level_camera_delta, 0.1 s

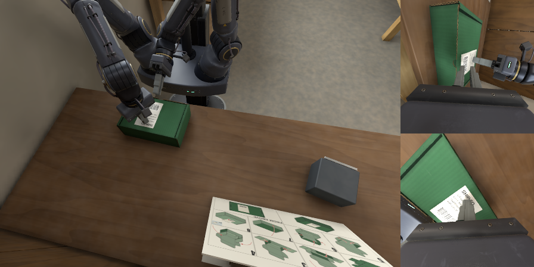R -228 616 375, 0 100 -1, -70 0 -71, 0. L -188 593 488, -21 47 -86, -11 -89 -45, 12. Base. Camera 1548, -3 89 45, 100 4 0

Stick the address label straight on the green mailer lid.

R499498500501500500500 L541477484501496500500 B500500500
